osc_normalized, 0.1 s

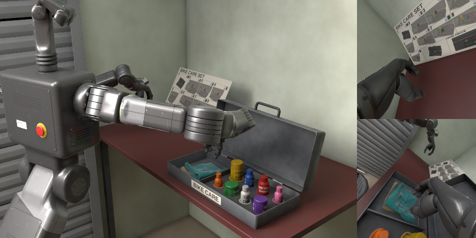R 390 -388 117, 9 21 -97, 41 88 23, 30, tips 15 24 124, 24 69 126, 6 70 125, -10 41 66, -22 39 60. L 629 121 152, 14 1 -99, -99 -7 -14, 46, tips 15 -17 124, 24 -77 125, 6 -77 125, -10 -40 66, -21 -39 60. Base. Camera -780 -1042 736, 77 53 -34, 56 -83 -2

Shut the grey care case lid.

[0.000, -0.003, 0.039, 0.000, 0.002, -0.033, 0.37, 0.000, 0.000, 0.000, 0.000, 0.000, 0.000, 0.000, 0.000, 0.000, 0.000, 0.000, 0.000, 0.000, 0.000, 0.000, 0.000, 0.000, 0.000, 0.000, 0.000, 0.000, 0.04, 0.000, 0.000, 0.000, 0.000, 0.000, 0.000, 0.000, 0.000, 0.000, 0.000, 0.000, 0.000, 0.000, 0.000, 0.000, 0.000, 0.000, 0.000]
